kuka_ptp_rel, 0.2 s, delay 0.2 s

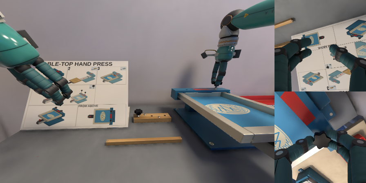R joints 87 59 -61 52 -93 96 -133, 598 -396 994, 0 0 -100, 81 -59 0, 24, tips 0 -21 144, 12 20 146, -12 21 147. L joints 65 71 -42 135 67 -86 -37, 432 193 996, 46 -11 -88, 36 93 7, 34, tips 0 26 145, 12 -25 146, -12 -25 146. Torso joints 474. Base. Camera 202 -5 1072, 96 -5 -29, -5 -100 0

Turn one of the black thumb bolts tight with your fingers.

R: PTP_REL {A1 -0.24, A2 -0.56, A3 1.98, A4 -0.70, A5 -1.38, A6 1.09, A7 25.43}
R: GRIP(9.6)
L: PTP_REL {A1 0.27, A2 0.15, A3 0.24, A4 0.16, A5 0.20, A6 -0.14, A7 0.08}
L: GRIP(34.1)
SET_torso({t1 -1.1})
